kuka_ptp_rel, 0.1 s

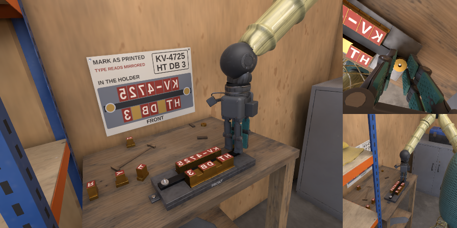R joints 132 30 42 130 -72 -51 59, 544 -89 58, 0 1 -100, 33 -94 0, 22. Torso joints 598. Base. Camera 210 240 316, 88 -36 -32, -41 -91 -11

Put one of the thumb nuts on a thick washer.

PTP_REL {A1 0.90, A2 -1.09, A3 -1.25, A4 0.00, A5 0.88, A6 1.43, A7 10.70}
GRIP(0.2)
SET_torso({t1 1.0})
